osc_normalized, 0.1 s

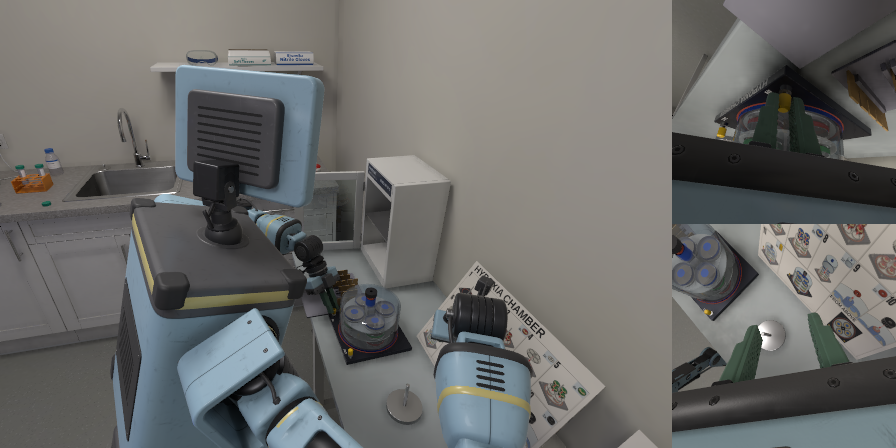R 427 -314 292, 43 39 -81, 66 -75 -1, 50. L 407 127 45, 14 -50 -86, 97 26 1, 13. Base. Camera -72 -628 850, 47 74 -49, 85 -53 2

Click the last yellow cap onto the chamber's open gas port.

[0.000, 0.000, 0.000, 0.000, 0.000, 0.000, 0.10, 0.000, 0.000, 0.000, 0.000, 0.000, 0.000, 0.51, 0.000, 0.000, 0.000]
